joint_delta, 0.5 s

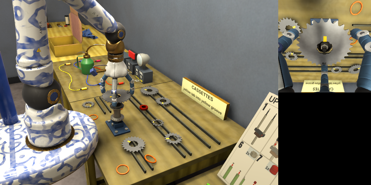R joints -33 -3 -19 135 -1 48 -47, 335 69 161, -1 1 -100, 48 88 0, 118, tips 0 -67 147, 58 33 147, -58 33 148. Torso joints 580. Base. Camera 33 -703 603, 41 79 -46, 89 -46 2

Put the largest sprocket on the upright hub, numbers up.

R501511499507504483495485t500505501i494496501m505497501 B500500500
